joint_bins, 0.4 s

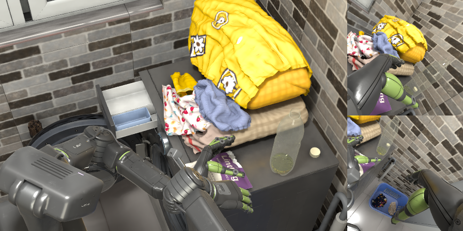R joints 116 19 -94 114 -103 88 -85, 427 5 264, 0 0 -100, 100 0 0, 96, tips 15 -12 123, 21 106 124, 4 106 125, -13 107 122, -28 104 102. L joints 43 37 -69 111 146 90 -12, 577 188 158, 97 -22 -13, -23 -97 -9, 96, tips 15 12 123, 21 -106 124, 4 -106 125, -13 -107 122, -28 -104 102. Torso joints 436. Camera 35 -578 1483, 26 57 -78, 91 -41 0

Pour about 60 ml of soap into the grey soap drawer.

128 128 128 128 128 128 128 255 128 128 128 128 128 128 128 128 128 128 128 128 128 128 128 139 93 134 53 117 106 164 255 128 128 128 128 128 128 128 128 128 128 128 128 128 128 128 128
